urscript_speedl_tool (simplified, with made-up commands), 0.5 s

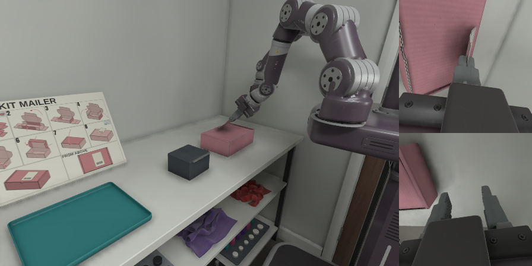R 320 272 1204, -11 99 -9, 62 14 77, 50. L 170 283 1008, -52 75 42, -58 -67 47, 0. Base. Camera 423, 1 34 94, 100 -4 0

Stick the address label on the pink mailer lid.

right: speedl(in_tool([0.000, 0.000, 0.000, 0.00, 0.00, 0.00]), a=5)
right: rq_move(119)
left: speedl(in_tool([0.001, -0.062, 0.026, 0.00, 0.00, 0.00]), a=5)
left: rq_move(255)
set_base([0.000, 0.000, 0.000])
